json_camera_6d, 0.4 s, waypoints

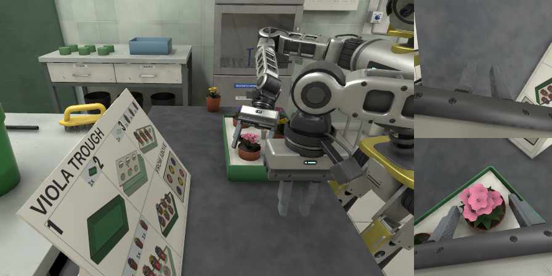R 125 29 779, -32 92 -22, -89 -21 39, 84. L 146 117 450, 0 88 47, -100 0 0, 25. Base. Camera 466, 1 -88 -47
{"right": {"position": [0.125, 0.029, 0.779], "rotation": [-0.315, -0.325, -0.892, -0.894, -0.214, 0.394], "gripper": 0.084}, "left": {"position": [0.146, 0.117, 0.450], "rotation": [-0.001, 0.472, -0.881, -1.000, -0.004, -0.001], "gripper": 0.025}, "base": [0.000, 0.000, 0.000]}

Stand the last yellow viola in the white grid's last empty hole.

{"right": {"position": [0.125, 0.007, 0.768], "rotation": [-0.316, -0.324, -0.892, -0.893, -0.215, 0.395], "gripper": 0.084}, "left": {"position": [0.146, 0.117, 0.450], "rotation": [-0.001, 0.473, -0.881, -1.000, -0.004, -0.001], "gripper": 0.025}, "base": [0.000, 0.000, 0.000]}
